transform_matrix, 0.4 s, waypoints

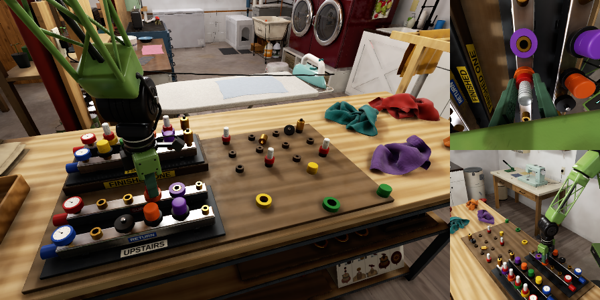R 605 175 939, -1 0 -100, -67 -74 1, 30. Base. Camera 272 -137 1367, 76 27 -59, 33 -94 0
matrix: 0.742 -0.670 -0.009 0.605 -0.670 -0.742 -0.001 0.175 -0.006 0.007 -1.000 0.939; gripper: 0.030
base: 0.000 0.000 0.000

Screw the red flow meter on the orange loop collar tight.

matrix: 0.687 -0.727 -0.010 0.606 -0.727 -0.687 -0.001 0.176 -0.006 0.008 -1.000 0.940; gripper: 0.019
